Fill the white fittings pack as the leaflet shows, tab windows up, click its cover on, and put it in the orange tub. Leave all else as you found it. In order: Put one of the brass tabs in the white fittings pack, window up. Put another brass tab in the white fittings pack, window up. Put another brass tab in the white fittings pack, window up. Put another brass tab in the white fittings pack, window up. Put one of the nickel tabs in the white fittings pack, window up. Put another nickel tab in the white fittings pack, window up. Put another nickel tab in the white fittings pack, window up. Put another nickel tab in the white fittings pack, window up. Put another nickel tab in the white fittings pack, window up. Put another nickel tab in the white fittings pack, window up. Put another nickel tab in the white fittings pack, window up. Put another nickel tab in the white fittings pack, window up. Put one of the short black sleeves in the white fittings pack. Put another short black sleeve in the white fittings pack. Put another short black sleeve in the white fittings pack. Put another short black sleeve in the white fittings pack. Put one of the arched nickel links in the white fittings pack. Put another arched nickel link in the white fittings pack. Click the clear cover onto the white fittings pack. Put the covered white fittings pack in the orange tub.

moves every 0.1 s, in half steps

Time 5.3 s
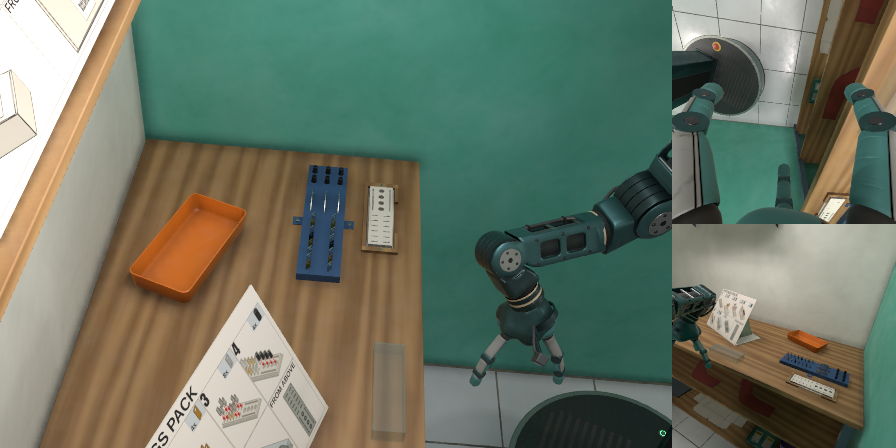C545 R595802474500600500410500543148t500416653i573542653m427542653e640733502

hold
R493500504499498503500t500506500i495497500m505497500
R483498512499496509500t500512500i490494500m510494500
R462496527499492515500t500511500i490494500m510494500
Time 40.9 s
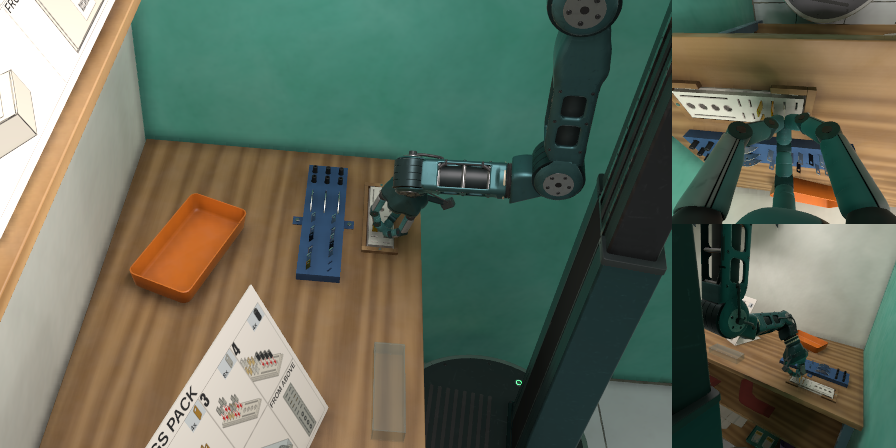C545 R543816566475596512447496415000t500493653i507504653m495503652e611743534

R500504500i493494496
R500506500i493494496
R500506500i493494495
R500508502i493494495
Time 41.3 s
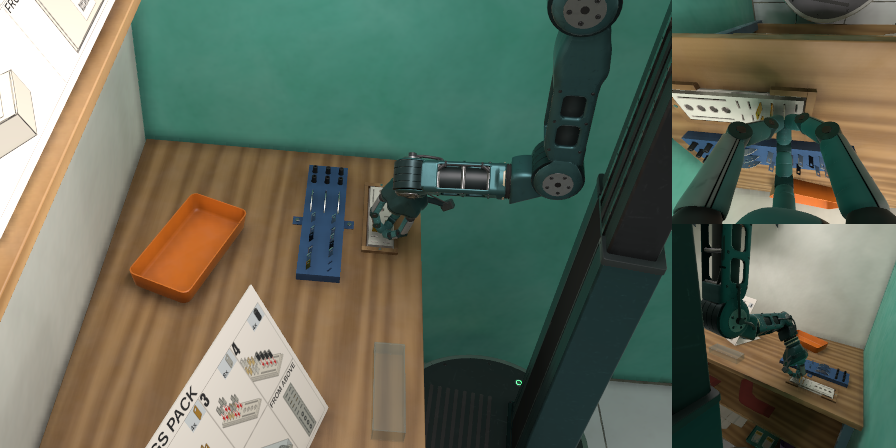C545 R543817566475596512448496415000t500493653i507504653m495503652e611743534

R500510502i493494495
Ri493494496
Ri493494496
Ri493494496
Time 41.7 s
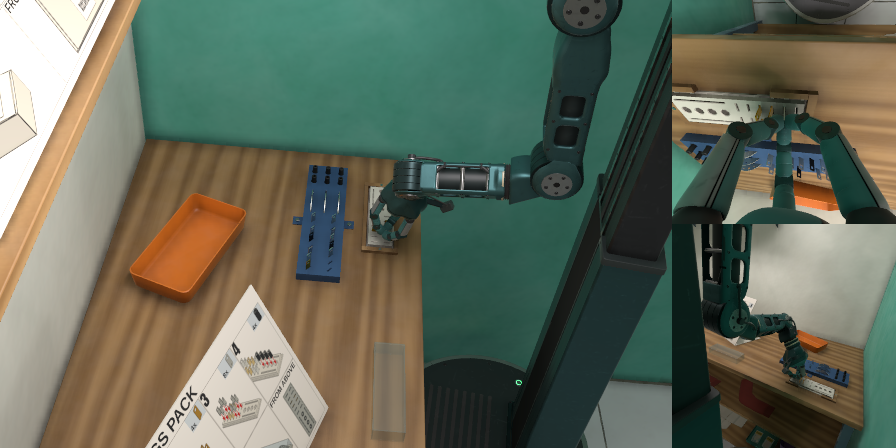C545 R543819566475596512447496415000t500493653i507504653m495503652e611743534

Ri493493495m502499499
Rt500505497i495495496
Rt500502499i498498499m501500500
R500498498t500499500i501500500m499500500
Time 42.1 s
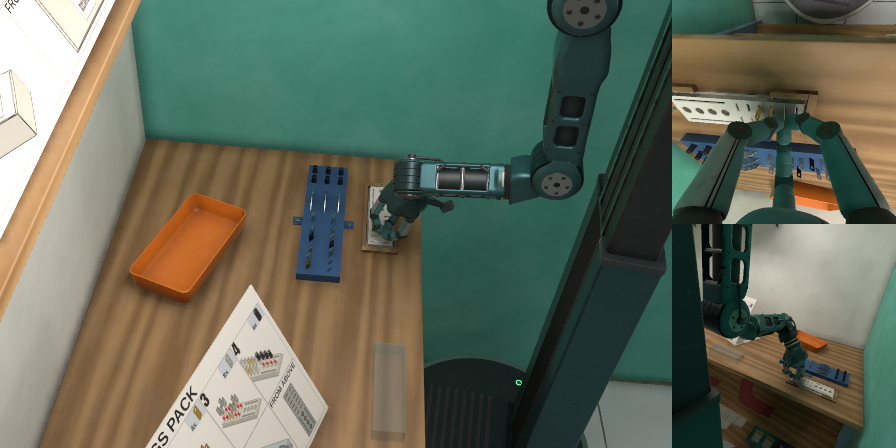C545 R543819566475596512447496415000t500492653i508505653m495503652e611743534

Rt500498500i501501500m499501500
Rt500498500i502501500m498501500
Rt500498500i502501500m497502500
Rt500496500i504502500m495503500
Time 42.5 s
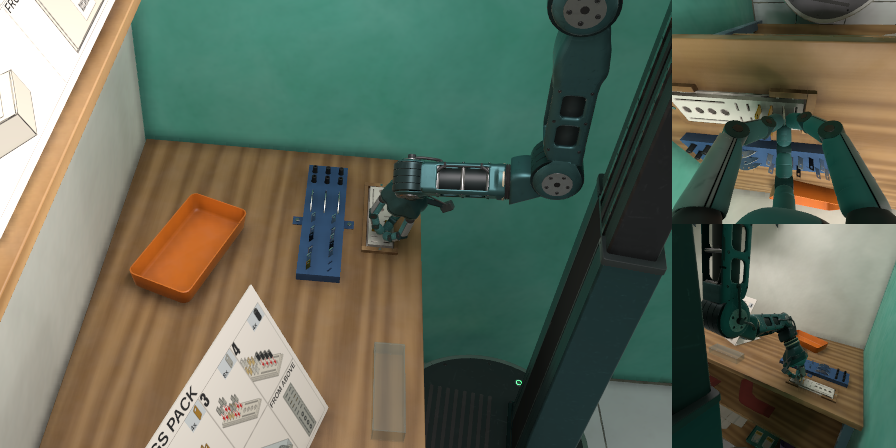C545 R543818566475596512447496415003t500490653i510506653m493504652e611743534

Ri502501500
Rt500498500
R500490500
R500480500500498500500
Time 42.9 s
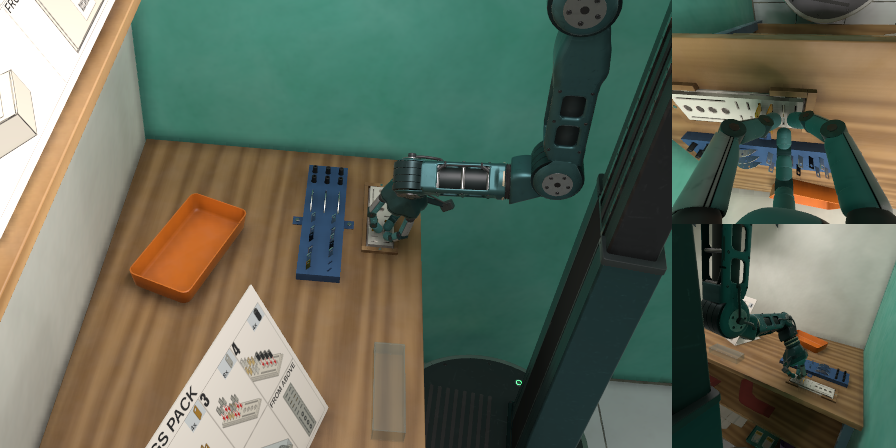C545 R543817566474596512448496415009t500487653i512507653m489506652e611743534

R496472498498486498500
R486472493496472498500
R459478478494456498500
R432486463494446498500
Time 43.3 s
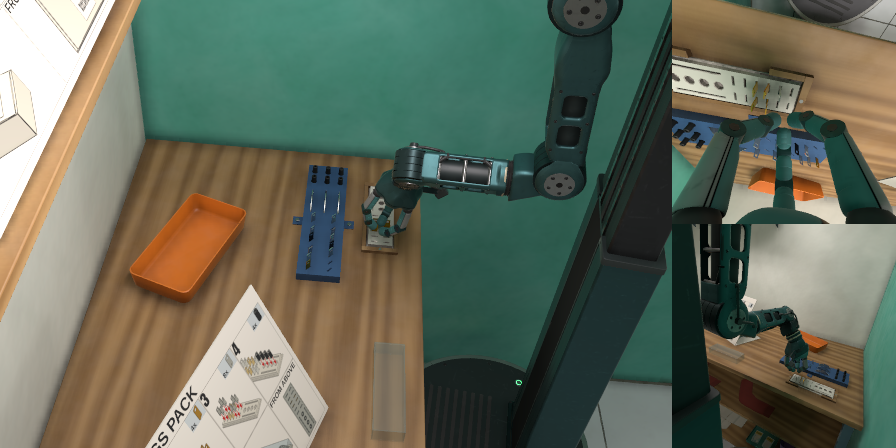C545 R538812563474597503468494405009t500487653i512507653m489506652e612743534

R409494450494442496500
R399500443494440496500
R407502447494444498500
R426504458494450498500
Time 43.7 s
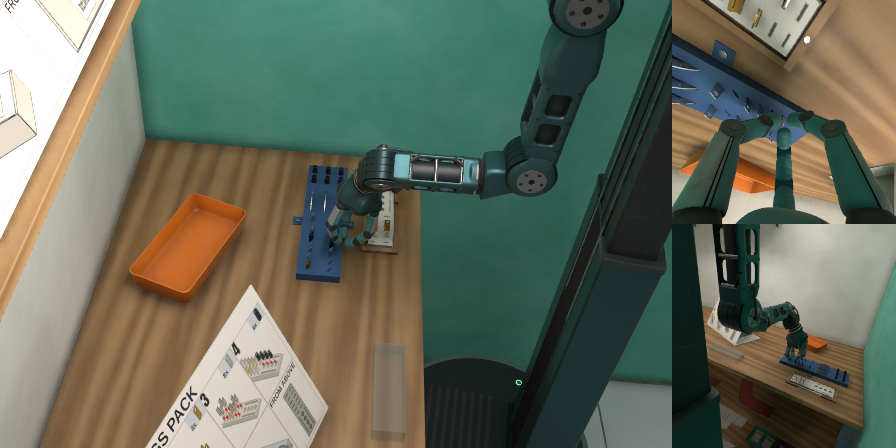C545 R519812552478597489508491401009t500487653i512507653m489506652e599744536

R451506474494454498500
R469508485494458500500
R488506495496474500500
R496502498
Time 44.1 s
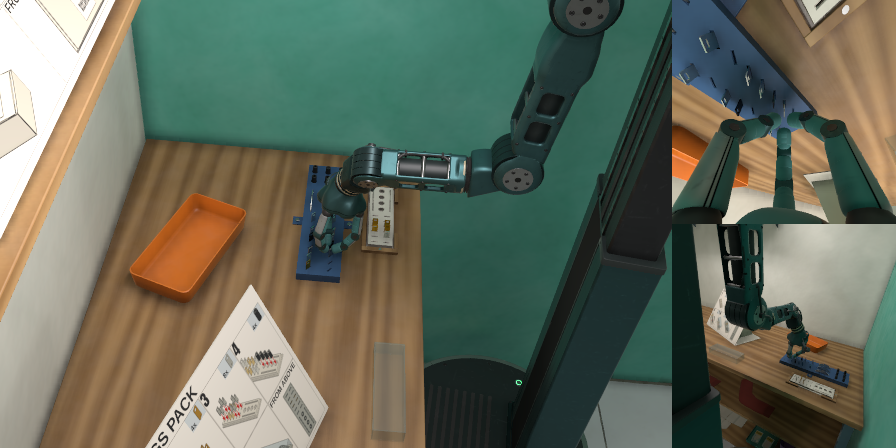C545 R513813549483597481531487406009t500487653i512507653m489506652e593743537

hold
hold
R500508500
R502514500
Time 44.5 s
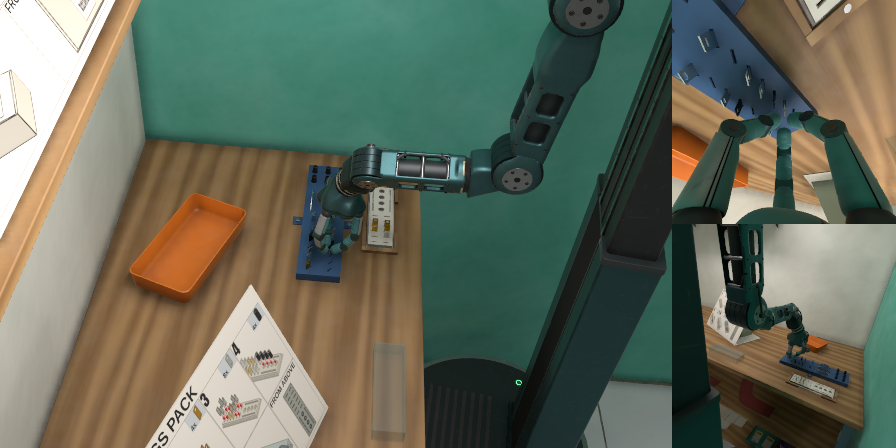C545 R513814549483597481531487406009t500487653i512507653m489506652e593743537

R500516500
R500512500t500504500i497498500m502499501
R500508500t500506500i495497500m504498501
R500506500m504498500
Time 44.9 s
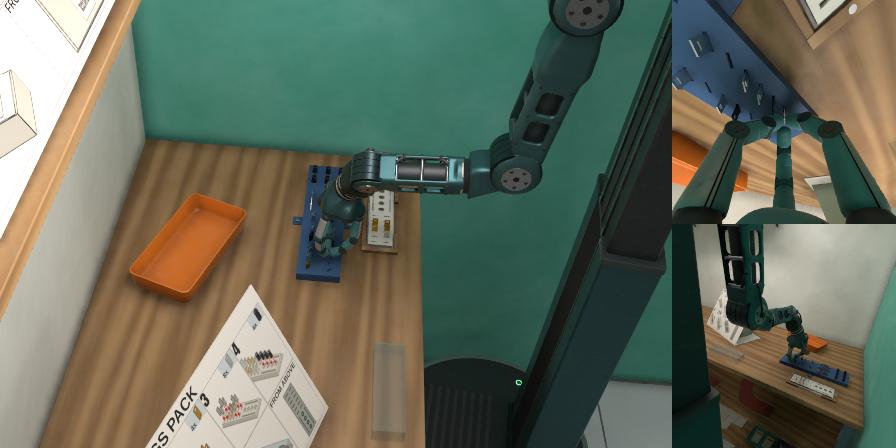C545 R513817549483597481531487406003t500491653i509505653m491505653e593743537

Rt500506499i494497499m506497499
Rt500502499i497498498m503498498
Rt500505497i493496495m507496496
R500498500t500507495i490495493m509495494
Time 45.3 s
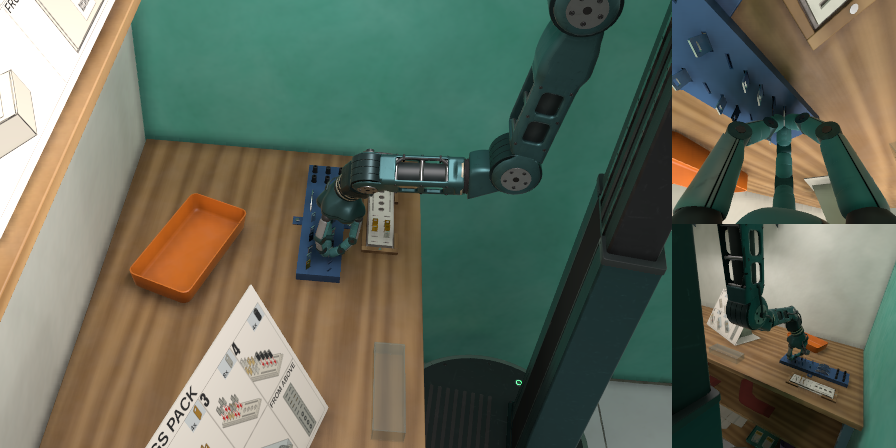C545 R513817549483597481531487406000t500492653i508504653m493504652e592743537

R500492500t500507496i491495495
R500482500
R500468500t500507497m505497497
R504460500500504500500t500505498i494496497m502499499
